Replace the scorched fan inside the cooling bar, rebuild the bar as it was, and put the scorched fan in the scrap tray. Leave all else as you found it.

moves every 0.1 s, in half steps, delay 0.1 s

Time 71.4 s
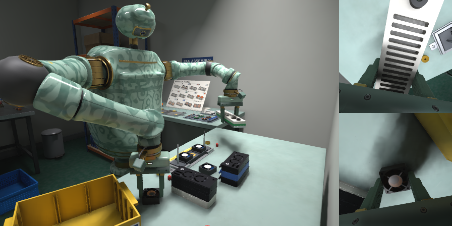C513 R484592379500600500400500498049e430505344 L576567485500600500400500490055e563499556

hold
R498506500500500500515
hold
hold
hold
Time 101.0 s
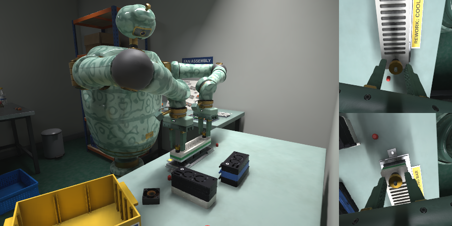C513 R506576425500600500412500548037e479499362 L541576464500600500426500567036e570503529

R500498500500380500500 L500500502500380502500
R500498502500380500500 L500500502500380502500
R500498502500380500500 L500498500500380502500
R498498500500380500500 L498498500502380502500
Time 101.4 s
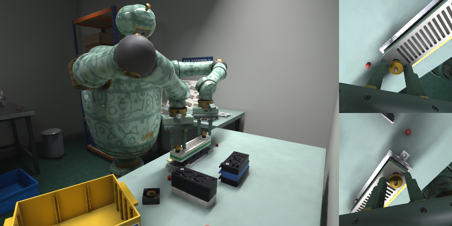C513 R506576425500600500404500472037e480493364 L541576464500600500400500495036e570499528

R498500500500382500500 L498500500502382502500
R500500500500380500500 L500500500502380500500
R500498500500380500500 L500498500500380500500
R500498500500380500500 L500498500500380502500
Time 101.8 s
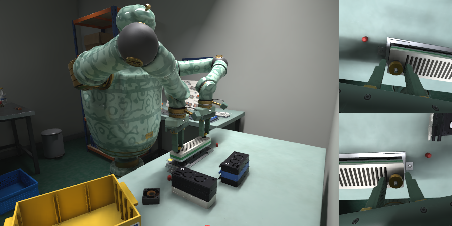C513 R506576425500600501472501404037e482485368 L541576464500600500450500413036e569493525

R498500500500390500500 L498500502500390502500
R500500500500430500500 L500500502500430500500
R500498500498474500475 L500498500500474500475
R500498502
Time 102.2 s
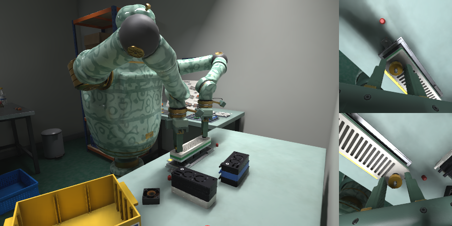C513 R506576425500600501525501403037e482482369 L541576464500600500501500400036e569490525

hold
hold
hold
hold
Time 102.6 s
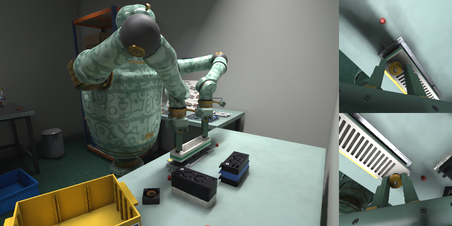C513 R506576425500600500525500403025e483481370 L541576464500600500501500400024e569490525

hold
hold
R500500500500508500500 L498500502500508500500
R500500500502550500500 L498500502500548500500
R500500500502594500500 L498500502500594500500
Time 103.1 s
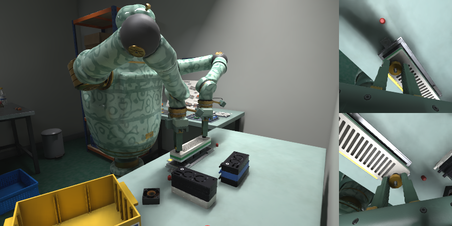C513 R506576425500600500519500402025e482482369 L541576464500600500494500400024e569491525

R498500500500616500500 L500500502500616498500e504528511
R500500502500620500500 L500500502498620498500
R498500502502620500500 L500500502498620498500
R498500500502620500500 L500500502500620498500
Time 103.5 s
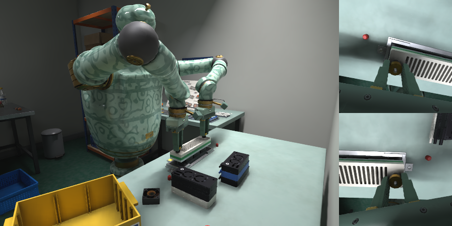C513 R506576425500600500448500415025e482487367 L541576464500600500429500429024e569495527

R498500500502618500500 L500500500500620498500
R498500500500620500500 L500500500498620498500
R498500502500620500500 L500500500498620498500
R498500502500620500500 L502500502500620498500
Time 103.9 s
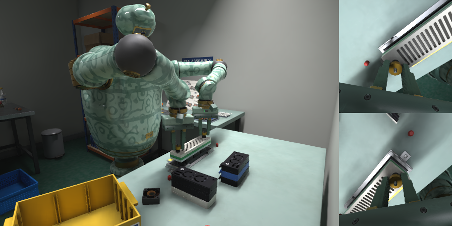C513 R506576425500600500400500498025e480495363 L541576464500600500402500521024e570501528

R498500500500620500500 L502500500500620498500
R500498500500620500500 L502500500498620498500
R498498500500620500500 L502500500498620498500
R498500500500620500500 L500498500497620495500
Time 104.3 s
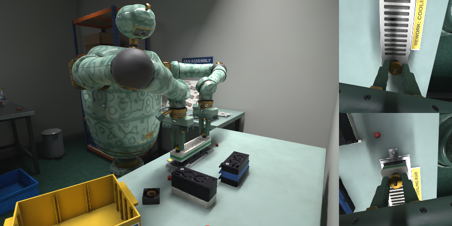C513 R506576425500600500435500576025e478503361 L541576464499600500455499589024e570505529

R500498500500620500500 L500498500496620497500
R500498500502620500500 L500498500498620498500
R500498500502620500500 L500500500498620498500
R500498500500620500500 L500500500498620498500
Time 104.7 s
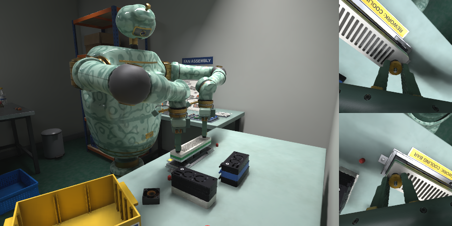C513 R506576425500600500518500598025e476512360 L541576464500600500541500591023e569510530

R500498500500620500500 L500500500498620498500e497530505
R498498500500620500500 L498498500498620498500
R498498500500620500500 L498498500498620498500
R498498500502620500500 L500498500498622498500
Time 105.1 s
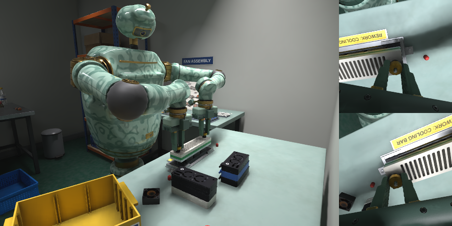C513 R506576425500600500588500548024e474520361 L541576464500600500597500525023e569515531

R500498500502620500500 L500498500500620498500
R500498500500612502500 L500498500500612498500
R500498502500570502500 L500498500498570498500
R500498502500526500500 L500498500498526498500
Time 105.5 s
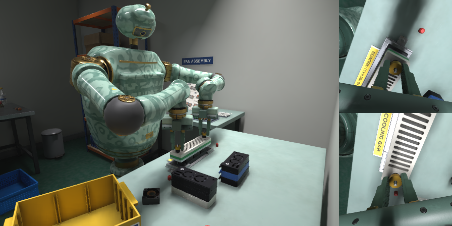C513 R506576424500600500597500474023e472527362 L541576464499600500588501452023e568519532

hold
hold
R500498502500498500514 L500498500500500500514
hold
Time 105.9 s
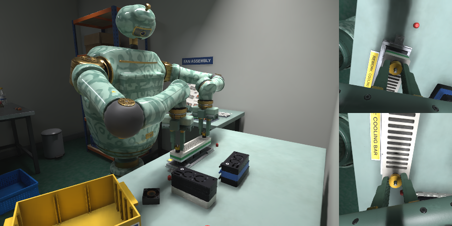C513 R506576424500600500593500463029e472528362 L541576464499600500581501442023e568519532

R498500500
hold
R498500500500492500500 L498500502500492498500
R500500502500452500500 L498500502500450500500
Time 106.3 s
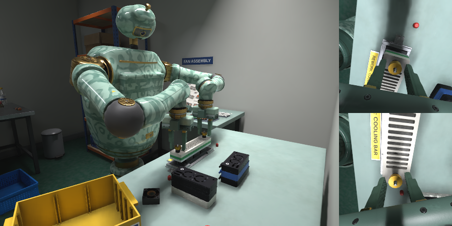C513 R506576424500600500593500463037e472528362 L541576464499600500581501442037e568519532

R500498502500406500500 L498500500500406502500
R500498500500384500500 L500498500500386502500
R498498500500380500500 L500498500500380500500
R498498500500380500500 L500498500500378500500
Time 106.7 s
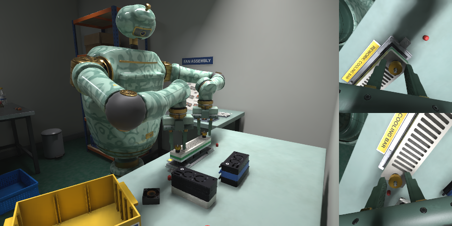C513 R506576425500600500598500520037e474522361 L541576464499600500600501495037e568516532

R500498500500382498500 L498500500500380502500
R500500500500380498500 L498500502500380502500
R500500502500380500500 L500498502502380502500
R500498502500380500500 L500498500502380502500
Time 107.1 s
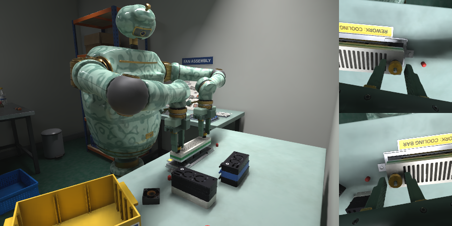C513 R506576425500600500546500589037e476513360 L541576464500600500566500575037e569511531

R500498500500382500500 L500500500500380502500
R498498500500380500500 L500498500500380500500
R498500500500380500500 L498498500502382500500
R500500500500382500500 L498500500502382502500
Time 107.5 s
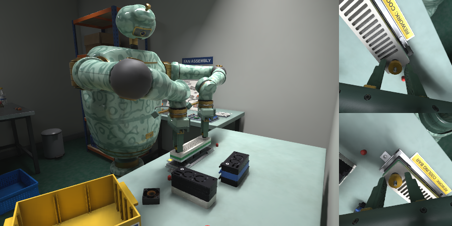C513 R506576425500600500450500586037e478502362 L541576464500600500472500596037e570505529

R500498500500382500500 L500500500500380502500
R500498500500380500500 L500498502500380502500
R500498502500380500500 L498498502502380502500
R500498500500380500500 L500498500502380502500
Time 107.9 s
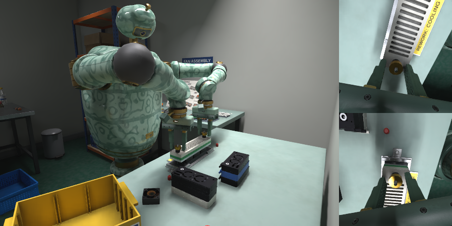C513 R506576425500600500401500516037e480495364 L541576464500600500408500539037e570501528

R500500500500380500500 L500500500500380502500
R498500500500380500500 L500500502500380500500
R498498500500380500500 L498498502502380500500
R498498500500380500500 L498498500502380502500
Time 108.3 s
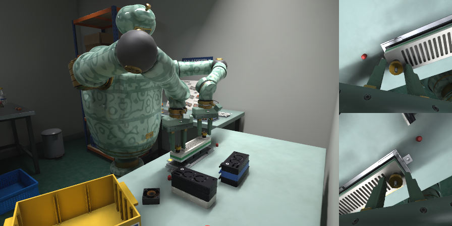C513 R506576425500600500418500442037e481490366 L541576464500600500407500463037e569497527

R500500502500380500500 L500498500500380502500
R500500502500380500500 L500500500500380502500
R500498500498388500500 L500500500500388502500
R500498500498430500500 L500498500500430500500
